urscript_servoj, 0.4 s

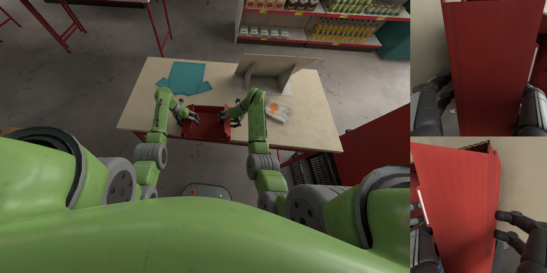R joints -4 2 41 59 161 124 -128, 526 -66 57, -2 41 -91, 4 -91 -41, 49, tips 18 -32 131, 18 33 129, -18 33 129, -18 -35 131. L joints 8 -8 62 37 65 -115 122, 515 143 34, 0 -45 -89, 0 -89 45, 74, tips 19 45 147, 18 -45 146, -18 -45 146, -18 45 147. Torso joints 744. Base. Camera 91 7 768, 42 5 -91, 11 -99 0
servoj([-0.0641, 0.0269, 0.7158, 1.0237, 2.8136, 2.1631, -2.2258]) # right
rq_move(155) # right
set_thumb([0.018, -0.032, 0.131]) # right
set_index([0.018, 0.033, 0.129]) # right
set_middle([-0.018, 0.033, 0.129]) # right
set_ring([-0.018, -0.035, 0.131]) # right
servoj([0.1334, -0.1444, 1.0759, 0.6480, 1.1263, -2.0035, 2.1223]) # left
rq_move(105) # left
set_thumb([0.019, 0.045, 0.147]) # left
set_index([0.018, -0.045, 0.146]) # left
set_middle([-0.018, -0.045, 0.146]) # left
set_ring([-0.018, 0.045, 0.147]) # left
set_torso([0.744])
set_base([0.000, 0.000, 0.0000])

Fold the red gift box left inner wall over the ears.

servoj([-0.0644, 0.0318, 0.7131, 1.0194, 2.8157, 2.1620, -2.2254]) # right
rq_move(156) # right
set_thumb([0.018, -0.033, 0.131]) # right
set_ring([-0.018, -0.032, 0.131]) # right
servoj([0.1388, -0.1346, 1.0501, 0.6391, 1.1376, -1.9855, 2.0959]) # left
rq_move(103) # left
set_index([0.018, -0.046, 0.147]) # left
set_middle([-0.018, -0.053, 0.147]) # left
set_ring([-0.018, 0.045, 0.146]) # left
set_base([0.000, 0.000, 0.0002])
